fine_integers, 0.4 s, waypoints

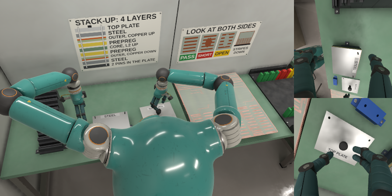R 435 -78 95, 0 0 -100, -62 78 0, 48, tips 0 -33 145, 12 32 146, -12 32 146. L 348 337 177, -18 -10 -98, 98 8 -19, 126, tips 0 75 146, 12 -74 146, -12 -74 147. Base. Camera -394 135 1115, 65 -11 -75, -13 -99 3
43514,-7832,9529,-10375,29600,45,4764,0,-3296,14535,1151,3178,14636,-1152,3177,14636,34759,33666,17720,-20678,-22516,2981,12610,0,7507,14565,1151,-7379,14641,-1152,-7403,14665,0,0,0

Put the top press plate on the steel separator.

43489,-7816,9556,-10399,29589,28,4860,0,-3338,14542,1151,3246,14644,-1151,3246,14644,31465,37679,18266,-22093,-23898,1880,12610,0,7560,14580,1152,-7390,14633,-1151,-7394,14672,-1,0,-1
